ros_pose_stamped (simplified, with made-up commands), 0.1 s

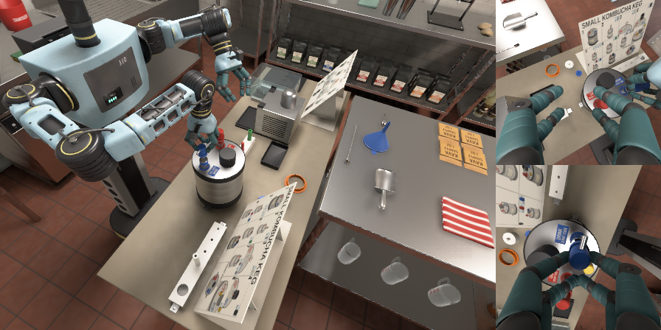R 446 -17 1076, -1 0 -100, -96 -27 0, 20, tips 19 -17 130, 19 20 131, -19 6 127, -19 -5 127. L 482 151 1180, 51 -26 -82, -45 -89 1, 41, tips 18 29 131, 19 -29 131, -19 -29 131, -19 29 131. Base. Camera 780 -489 1682, -22 59 -78, 90 42 7
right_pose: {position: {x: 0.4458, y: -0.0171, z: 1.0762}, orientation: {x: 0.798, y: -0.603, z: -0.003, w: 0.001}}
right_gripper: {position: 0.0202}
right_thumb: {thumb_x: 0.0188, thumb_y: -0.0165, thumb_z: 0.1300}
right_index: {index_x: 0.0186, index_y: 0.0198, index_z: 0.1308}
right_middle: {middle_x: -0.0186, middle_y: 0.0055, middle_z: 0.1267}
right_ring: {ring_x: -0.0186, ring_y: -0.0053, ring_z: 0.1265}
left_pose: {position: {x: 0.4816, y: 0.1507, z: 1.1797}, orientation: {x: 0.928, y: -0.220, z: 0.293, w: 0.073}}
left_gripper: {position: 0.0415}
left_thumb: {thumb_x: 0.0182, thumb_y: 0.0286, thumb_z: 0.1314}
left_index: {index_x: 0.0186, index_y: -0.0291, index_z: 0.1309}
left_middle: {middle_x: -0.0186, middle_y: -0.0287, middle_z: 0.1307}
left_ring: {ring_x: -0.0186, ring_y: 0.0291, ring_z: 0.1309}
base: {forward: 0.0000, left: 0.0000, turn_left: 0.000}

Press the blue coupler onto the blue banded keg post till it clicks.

right_pose: {position: {x: 0.4451, y: -0.0183, z: 1.0757}, orientation: {x: 0.798, y: -0.603, z: -0.002, w: 0.001}}
right_gripper: {position: 0.0057}
right_thumb: {thumb_x: 0.0188, thumb_y: 0.0002, thumb_z: 0.1227}
right_index: {index_x: 0.0186, index_y: -0.0091, index_z: 0.1178}
right_middle: {middle_x: -0.0186, middle_y: -0.0082, middle_z: 0.1195}
right_ring: {ring_x: -0.0186, ring_y: 0.0087, ring_z: 0.1187}
left_pose: {position: {x: 0.4816, y: 0.1506, z: 1.1797}, orientation: {x: 0.928, y: -0.220, z: 0.293, w: 0.073}}
left_index: {index_x: 0.0186, index_y: -0.0289, index_z: 0.1309}
left_middle: {middle_x: -0.0186, middle_y: -0.0284, middle_z: 0.1308}
left_ring: {ring_x: -0.0186, ring_y: 0.0292, ring_z: 0.1308}
base: {forward: -0.0001, left: 0.0000, turn_left: 0.000}
